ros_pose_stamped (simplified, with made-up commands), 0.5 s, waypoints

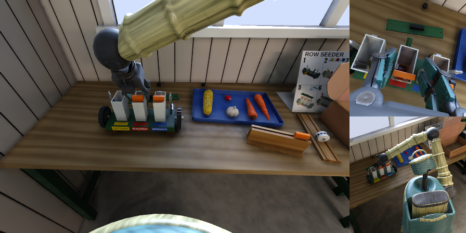R 527 341 178, 51 20 -84, 36 -93 -1, 55. Base. Camera 127 32 494, 69 28 -67, 38 -93 0
pose: {position: {x: 0.5267, y: 0.3407, z: 0.1783}, orientation: {x: -0.943, y: -0.173, z: -0.279, w: 0.054}}
gripper: {position: 0.0546}
base: {forward: 0.0000, left: 0.0000, turn_left: 0.000}

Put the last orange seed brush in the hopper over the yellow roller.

pose: {position: {x: 0.5229, y: 0.3256, z: 0.2100}, orientation: {x: -0.945, y: -0.168, z: -0.275, w: 0.052}}
gripper: {position: 0.0726}
base: {forward: -0.0001, left: 0.0000, turn_left: 0.000}
